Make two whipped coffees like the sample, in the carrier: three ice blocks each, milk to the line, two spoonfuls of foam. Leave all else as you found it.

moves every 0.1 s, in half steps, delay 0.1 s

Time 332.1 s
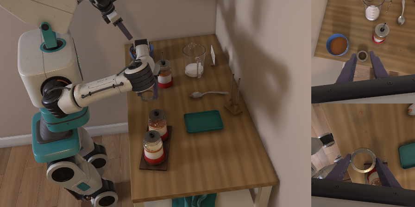C543 R470757546500600501594500466072e471673475 L448722621539591517539500408040e379684666

R525454415
R525456415e477488414
R525466413500500500500e471492415
R525480415e472504420
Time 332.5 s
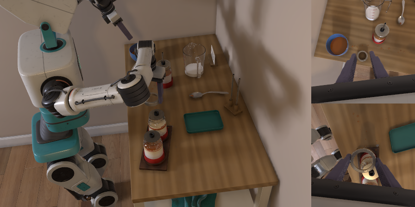C543 R475747527500600501594500466072e468670455 L448722621539591517539500408040e379684666

R519496434e478508442
R512506457
R506506479
hold
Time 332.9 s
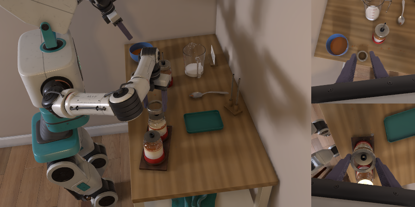C543 R479747514500600501594500466072e462671441 L448722621539591517539501408040e379684666

hold
hold
L500500500500500500540
L502502496500494500540
